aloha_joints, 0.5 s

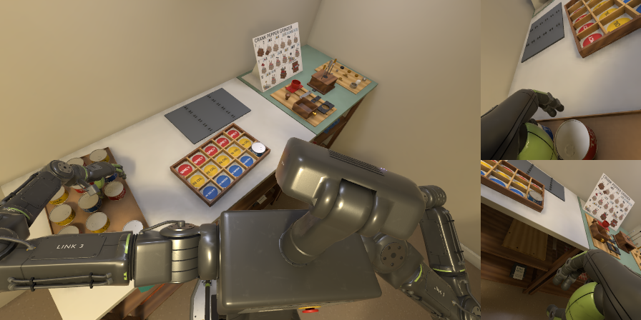R joints -48 49 64 134 88 -73 -15, 275 -398 145, 7 5 -100, 92 38 9, 28, tips 15 25 124, 24 68 125, 6 69 125, -10 40 66, -22 39 59. L joints 33 101 -61 93 134 -38 -61, 361 520 69, -2 0 -100, -86 50 1, 83, tips 15 2 125, 24 -95 125, 6 -95 125, -10 -40 66, -21 -39 59. Torso joints 458. Base. Camera -90 165 851, 59 -14 -80, -7 -99 12
[0.581, 1.763, -1.065, 1.632, 2.345, -0.667, -1.061, 0.86, 0.015, 0.002, 0.125, 0.024, -0.095, 0.125, 0.006, -0.095, 0.125, -0.010, -0.040, 0.066, -0.021, -0.039, 0.059, -0.839, 0.849, 1.120, 2.337, 1.532, -1.279, -0.268, 0.29, 0.015, 0.025, 0.124, 0.024, 0.068, 0.125, 0.006, 0.069, 0.125, -0.010, 0.040, 0.066, -0.022, 0.039, 0.059, 0.458, 0.000, 0.000, 0.000]

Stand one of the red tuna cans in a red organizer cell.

[0.580, 1.741, -1.077, 1.606, 2.352, -0.662, -1.084, 0.82, 0.015, 0.000, 0.125, 0.024, -0.092, 0.125, 0.006, -0.091, 0.125, -0.010, -0.040, 0.065, -0.021, -0.039, 0.060, -0.839, 0.850, 1.120, 2.337, 1.531, -1.279, -0.268, 0.30, 0.015, 0.025, 0.124, 0.024, 0.069, 0.125, 0.006, 0.069, 0.125, -0.010, 0.040, 0.065, -0.022, 0.039, 0.059, 0.458, 0.000, 0.000, -0.001]
